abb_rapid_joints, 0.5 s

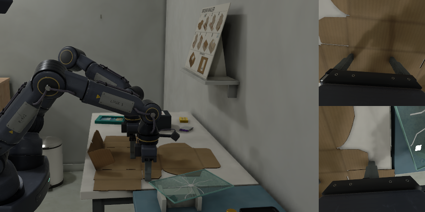R joints -8 40 -4 73 -19 70 11, 563 -205 13, 0 0 -100, 1 -100 0, 0. L joints -27 42 -6 79 -16 67 30, 514 46 15, 1 0 -100, 0 -100 0, 110. Torso joints 340. Base. Camera 505 -1268 496, 8 97 -22, 100 -8 3
T_ROB_R: MoveAbsJ [-7.6,39.8,-3.8,73.2,-18.9,69.6,11.4], vmax, fine, tool0;
T_ROB_R: g_MoveTo 0.0;
T_ROB_L: MoveAbsJ [-27.0,42.4,-5.6,79.5,-16.3,66.5,29.9], vmax, fine, tool0;
T_ROB_L: g_MoveTo 109.5;
Set_torso [339.6];
Set_base [0.0,0.0,0.0];

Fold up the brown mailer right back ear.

T_ROB_R: MoveAbsJ [-10.2,38.4,-3.3,69.7,-18.4,75.1,12.4], vmax, fine, tool0;
T_ROB_L: MoveAbsJ [-26.6,43.2,-5.6,80.4,-16.2,65.3,29.7], vmax, fine, tool0;
T_ROB_L: g_MoveTo 110.0;
Set_torso [338.7];
